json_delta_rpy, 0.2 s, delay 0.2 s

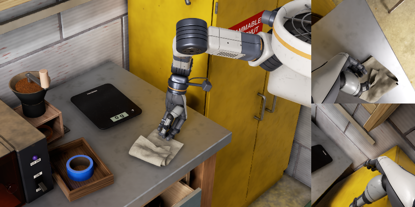R 462 80 357, 0 0 -100, 100 0 0, 96, tips 15 -12 123, 21 106 124, 4 106 125, -13 107 122, -28 104 102. L 302 354 39, 6 83 -56, 9 55 83, 18, tips 15 -30 124, 21 -64 126, 4 -63 125, -13 -64 122, -28 -66 109. Camera -358 1417 1081, 44 -67 -59, -83 -56 1

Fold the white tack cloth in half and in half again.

{"left": {"position": {"x": -0.9, "y": -13.3, "z": 4.8}}}
